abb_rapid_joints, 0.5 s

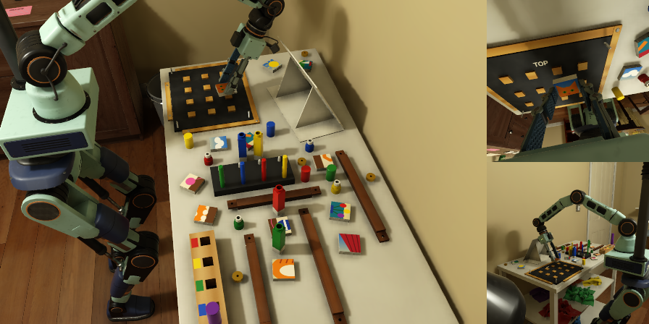R joints -14 56 1 70 3 84 7, 492 140 880, -50 -6 -87, 11 -99 0, 49. Torso joints 357. Base. Camera 383 -996 1730, 9 68 -73, 98 -17 -4
MoveAbsJ [-13.9,56.3,1.2,69.9,3.1,83.5,7.2], vmax, fine, tool0;
g_MoveTo 49.0;
Set_torso [356.7];
Set_base [0.0,0.0,0.0];

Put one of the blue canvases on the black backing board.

MoveAbsJ [-13.8,60.1,1.1,65.9,6.1,82.7,11.9], vmax, fine, tool0;
g_MoveTo 41.4;
Set_base [-0.1,-0.1,0.0];
